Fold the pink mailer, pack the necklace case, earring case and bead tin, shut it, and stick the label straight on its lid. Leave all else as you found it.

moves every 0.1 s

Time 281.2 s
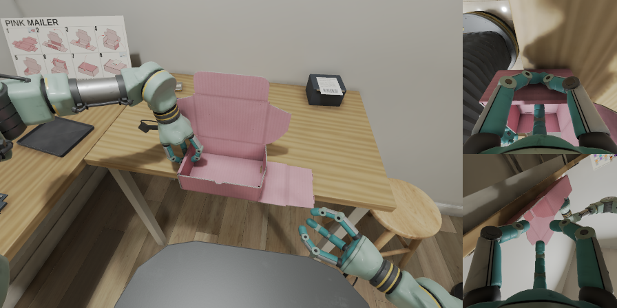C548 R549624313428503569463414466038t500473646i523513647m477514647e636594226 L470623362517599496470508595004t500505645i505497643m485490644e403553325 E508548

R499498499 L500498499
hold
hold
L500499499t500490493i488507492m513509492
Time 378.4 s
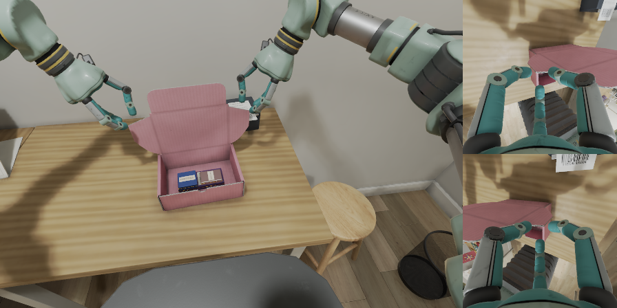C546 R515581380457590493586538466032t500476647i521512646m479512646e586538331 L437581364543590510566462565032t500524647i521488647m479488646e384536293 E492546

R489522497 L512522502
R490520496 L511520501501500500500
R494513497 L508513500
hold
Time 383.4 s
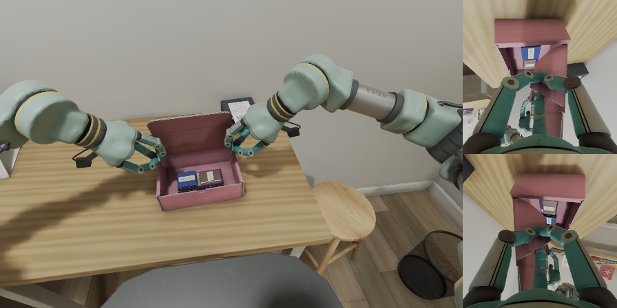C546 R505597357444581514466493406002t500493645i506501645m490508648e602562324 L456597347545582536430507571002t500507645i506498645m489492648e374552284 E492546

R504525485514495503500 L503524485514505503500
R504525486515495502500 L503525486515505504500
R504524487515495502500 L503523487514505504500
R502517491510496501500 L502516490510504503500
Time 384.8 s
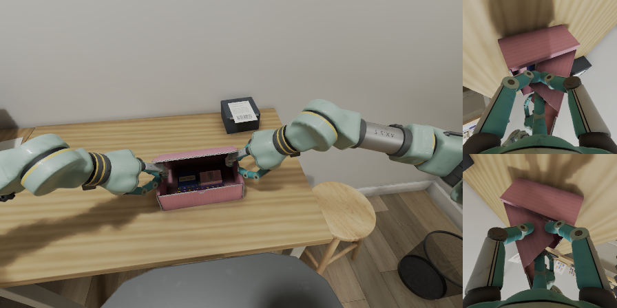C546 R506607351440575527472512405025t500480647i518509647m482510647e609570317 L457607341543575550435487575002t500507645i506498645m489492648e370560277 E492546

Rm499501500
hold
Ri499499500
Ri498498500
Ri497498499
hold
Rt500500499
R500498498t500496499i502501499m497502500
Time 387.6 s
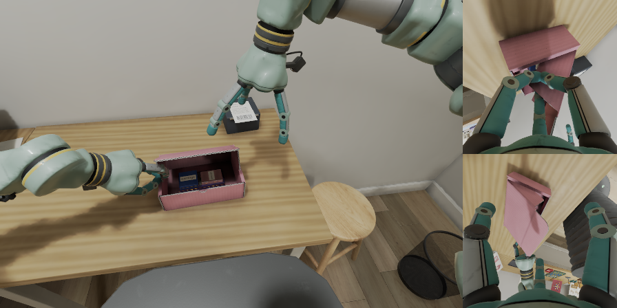C546 R510570348479598496507498400142t500418647i571541647m429541647e585526329 L457607341543575550435487575002t500507645i506499645m489492648e371560277 E492546

R463502506492493489500
R462504506492493490500
R463505506492493491500
R465506506493494491500
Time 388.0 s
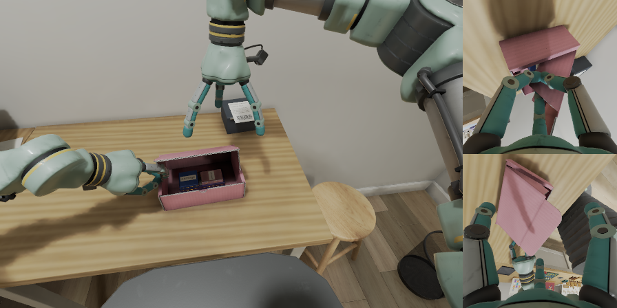C546 R496571350495598483516484403142t500418647i571541647m429541647e563522332 L458607341543575550435487575002t500507645i506499645m489492648e371560277 E492546

R469507504494495492500
R474508501495496494500
R481511498497497496500
R486513496
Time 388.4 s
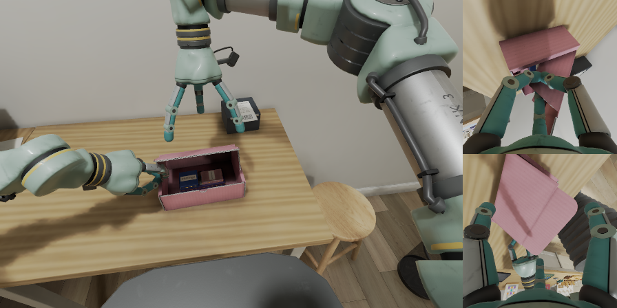C546 R486574351504597476519476405142t500418647i571541647m429541647e547521332 L458607341543575550435487575002t500507645i506499645m489492648e371560277 E492546

R490515495
R491515495
R492515494
R492514494
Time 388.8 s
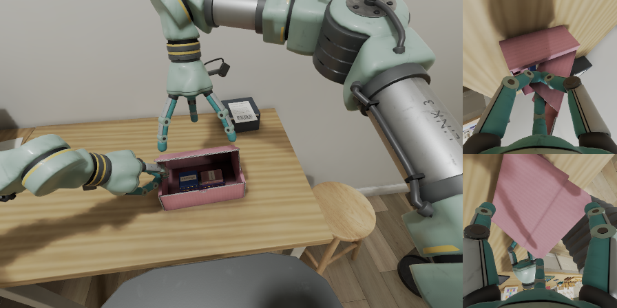C546 R483579350505597476520476405142t500418647i571541647m429541647e543525332 L458607341543575550435487575002t500507645i506499645m489492648e371560277 E492546

R495509495
R498504497
hold
hold
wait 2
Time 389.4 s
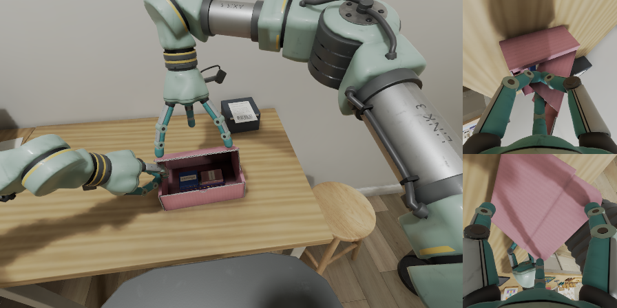C546 R481582348505597477520476405142t500418647i571541647m429541647e542526333 L458607341543575550435487575002t500507645i506499645m489492648e371560277 E492546

hold
R502499499
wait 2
Lt500490493i486506490m518512487
Lt500499497i496500496m509506493
Lt500509501i508493501m497500498
Lt500512502i511491503m493497500
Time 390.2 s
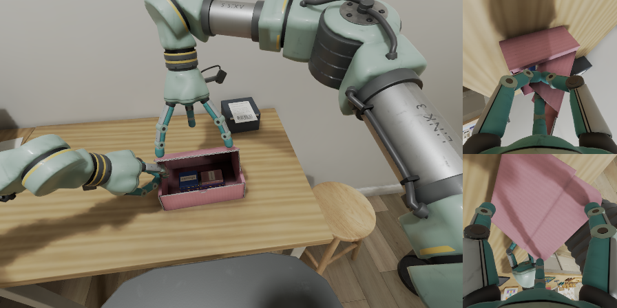C546 R481582349505597476520476405142t500418647i571541647m429541647e543526333 L458607341543575550435487575006t500510645i508499643m489492647e371560277 E492546

Lt500510502i512489503m492497500
Li509492502
Li504496501m498499500
Li500500501
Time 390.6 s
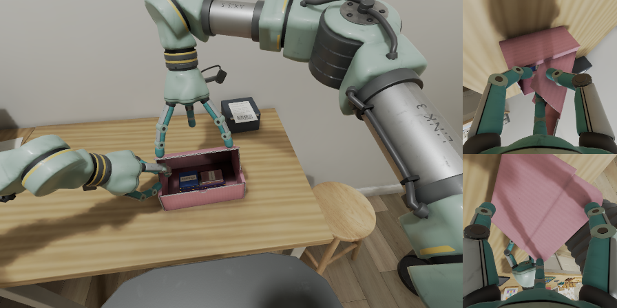C546 R481582348505597476520476405142t500418647i571541647m429541647e543526333 L458607341543575550435488575027t500520647i519488647m482490647e371560277 E492546

Li499501500
hold
Li499501499
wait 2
L501492491t500509500i507496500m493496500
L499485483t500517500i514492500m486492500
L492479476t500515500i513492500m487492500
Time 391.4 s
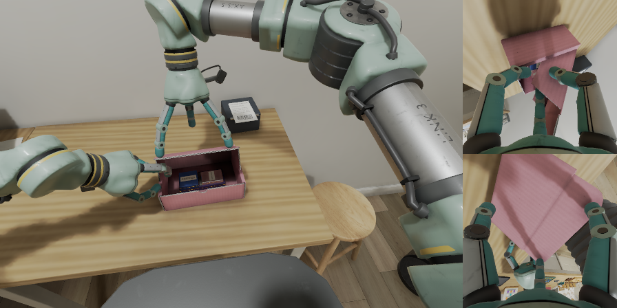C546 R481582348505597476520476405142t500418647i571541647m429541647e543526333 L458606339543575550435488575034t500526647i521488646m478488647e370559276 E492546

L483479476i509495500
L473481484499503501500e483484469
L466484496498507502500e486482471
R503500497 L465487519495513505500
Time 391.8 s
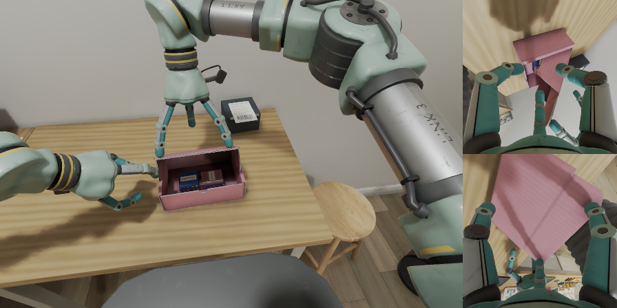C546 R481582349505597476520476405142t500418647i571541647m429541647e543526333 L449599333544576548437487577059t500537647i532481646m468481647e365554266 E492546

R504502495 L467490541493519507500
R506506492 L474493557491523508500
R506511490 L482495563491525507500
R505515488 L495500560492523507500
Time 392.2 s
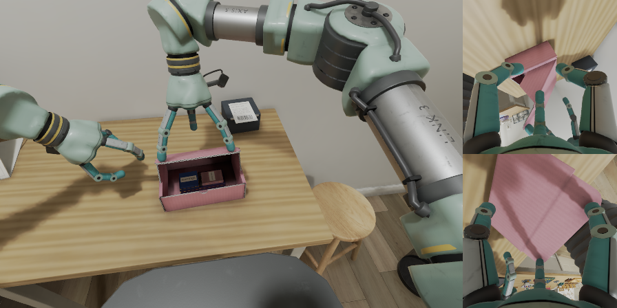C546 R483584347505597476520476405142t500418647i571541647m429541647e545528334 L439598349547583529459492591060t500537647i533481646m468481647e369549275 E492546

R504517487500501500500 L506506557493519506500
R504517487 L520513552494515506500
R504518487 L530519549494511505500
R503518487i499499500 L538523546495509505500
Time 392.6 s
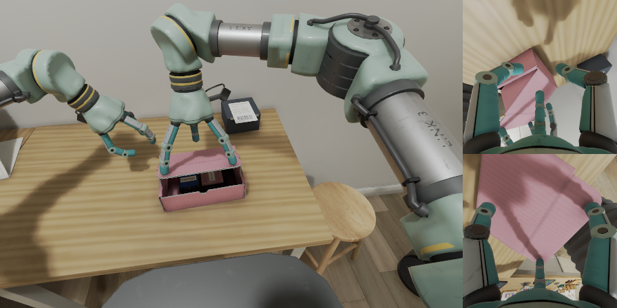C546 R483590342505597476519476405142t500418647i571541647m429541647e548532335 L443601367546588512479498598060t500537647i533481646m468481647e386548296 E492546

R503518487 L541525544495507505500
R503519488502500501500 L541525538497506505500
R503519489504500501500 L539524529497504504500
R502520490507500502500 L537523517
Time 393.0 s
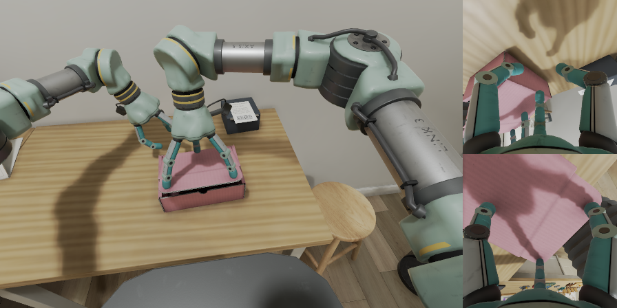C546 R484597338504597478519477404142t500418647i571541646m429541647e550537335 L457611381542591503487503599060t500537647i533481646m468481647e409551312 E492546

R502520491509500502500 L535521507499501501500
R502520493510499502500 L533520499500501501500
R502520493511500502500 L530518494
R501520494511500502500 L522513490
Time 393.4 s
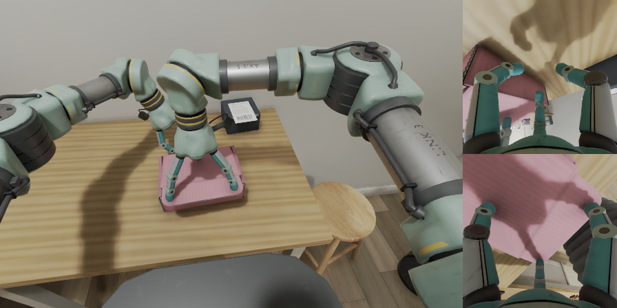C546 R484605337502599489520489403142t500418647i571541646m429541646e553541336 L468618383541591501488504599060t500537647i533481646m468481647e419555316 E492546

R501521493511500503500 L514507487
R501521494512500502500m501499500 L506502489
R502520494513500503500
R502518496515500503500i499500501
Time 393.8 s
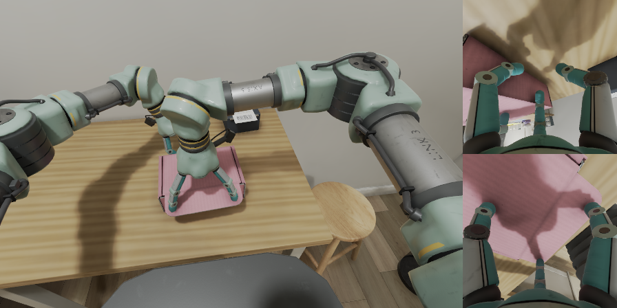C546 R484612335500600503520503402142t500418647i571541646m429541646e554545336 L472621380541591501488504599060t500537647i533481646m468481647e417557316 E492546

R501516498516500503500
R500514500517500503500 L501498499
R500514502516500503500m501499501
R500513504515500503500
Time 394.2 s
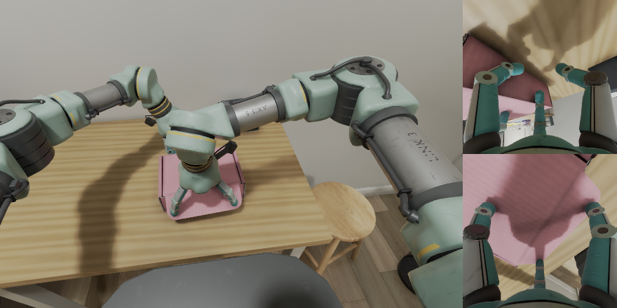C546 R484616336495597522519522404142t500418647i572541646m428541646e554546337 L472620380541591501488504599060t500537647i533481646m468481647e417557316 E492546

R500511505513500503500m502499501
R500508504510500502500
Rt500501500m503498502
R502501497501500499500i496497502m503497502
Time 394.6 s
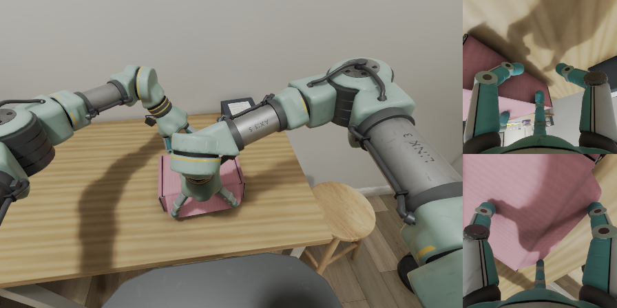C546 R484618337493594533519534408142t500418647i573543646m427543645e553547337 L472620380541591501488504599060t500537647i533481646m468481647e417557316 E492546

R503497490498500499500m504497502
R504493483495500498500i496496502m504496502
R505489479494501499500i496497502m504497502
R505485478495500499500
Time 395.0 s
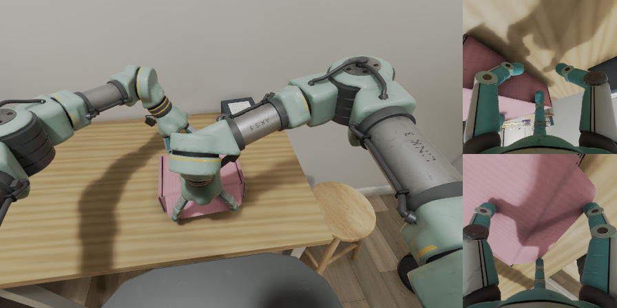C546 R485617332494596528519529406142t500418647i570540647m430540647e553546336 L472621380541591501488504599060t500537647i533481646m468481647e418557316 E492546

R505483479
R503479487496500499500t500499500i501500500m500501500
R501476495494500499500i502501499m498502499
R500481501i502502499
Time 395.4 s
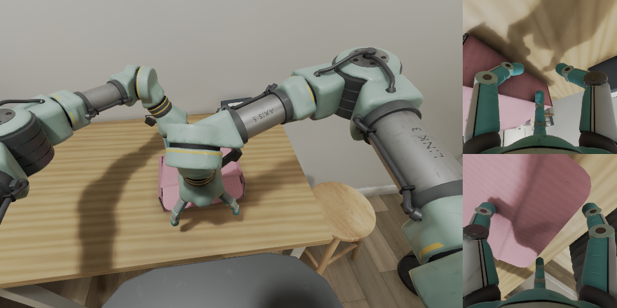C546 R486612327495597525519525405142t500418647i569540648m431539648e554542336 L472620380541591501488504599060t500537647i533481646m468481647e417557316 E492546

R500489501497500499500
hold
hold
hold
